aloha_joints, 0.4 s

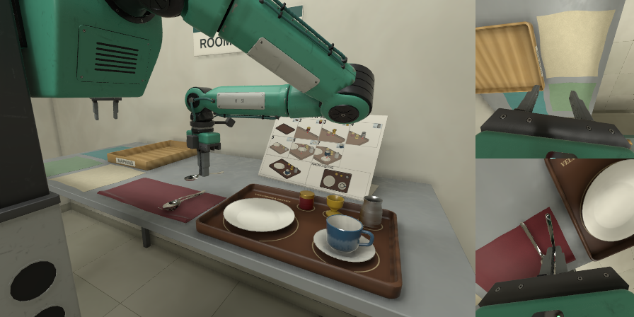R joints 52 41 -95 135 -131 90 -67, 302 -128 110, -1 0 -100, -32 -95 1, 5. L joints 70 87 -86 136 -114 88 -54, 371 434 243, 6 25 -97, -96 26 0, 62. Torso joints 788. Base. Camera -258 -571 335, 84 49 -25, 50 -86 0
[1.214, 1.522, -1.494, 2.381, -1.997, 1.543, -0.938, 0.57, 0.912, 0.718, -1.653, 2.352, -2.281, 1.568, -1.161, 0.04, 0.788, 0.000, 0.000, 0.000]

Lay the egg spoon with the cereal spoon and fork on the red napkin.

[1.214, 1.523, -1.494, 2.382, -1.997, 1.544, -0.937, 0.57, 0.920, 0.536, -1.726, 2.304, -2.304, 1.600, -1.282, 0.04, 0.788, 0.000, 0.000, 0.000]
